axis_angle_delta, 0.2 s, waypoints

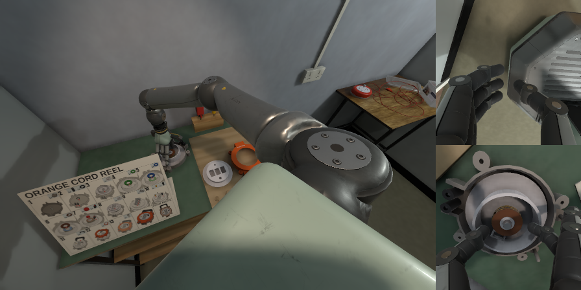R 641 -231 860, -2 3 -100, -56 83 3, 56, tips 0 -37 145, 23 85 143, 0 36 146, -23 91 139. L 121 284 435, 1 -1 -100, 1 -100 1, 13, tips 0 17 145, 23 -15 147, 0 -15 147, -23 -15 147. Base. Head -46 52. Camera 107 -54 1537, 43 -44 -79, -72 -70 0

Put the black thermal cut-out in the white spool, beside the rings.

right position: 0.0 0.0 0.5; rotation: -0.65 0.74 -0.20 0.1; gripper: 5.3; thumb: 0.0 0.1 0.0; index: 0.0 1.0 -0.7; middle: 0.0 -0.1 0.0; ring: 0.0 0.7 -0.6
left position: 0.0 0.0 0.0; gripper: 1.4; thumb: 0.0 0.0 0.0; index: 0.0 -0.1 0.0; middle: 0.0 -0.1 0.0; ring: 0.0 -0.1 0.0
base: 0.0 0.0 0.0
